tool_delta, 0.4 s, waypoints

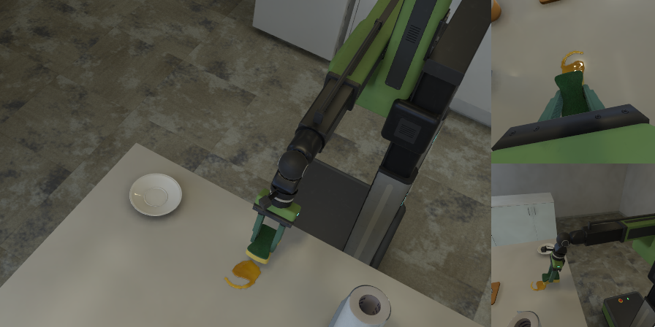R 183 1415 839, -18 93 -31, -88 0 48, 46. Camera 2515, 7 79 61, 100 -9 0

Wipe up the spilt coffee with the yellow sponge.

R553468517500502500498
